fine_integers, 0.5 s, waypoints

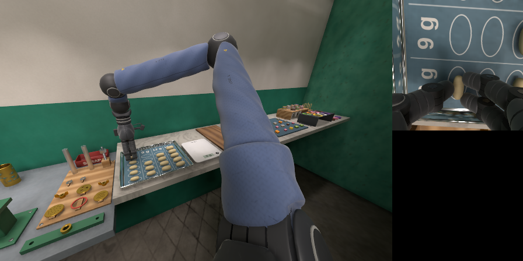R 704 -375 29, 0 0 -100, -88 48 -1, 8, tips 0 -16 177, 15 15 178, -15 15 178. Base. Head -56 22. Camera 106 -83 407, 51 -77 -38, -83 -56 0
70388,-37462,2896,-15976,27013,-64,843,0,-1599,17665,1517,1504,17783,-1517,1483,17805,0,0,0,-9801,3878

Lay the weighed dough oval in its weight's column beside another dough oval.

70394,-37498,2911,-15946,27002,-77,1261,0,-1756,17671,1517,1679,17802,-1517,1635,17807,-4,-8,-12,-9794,3882
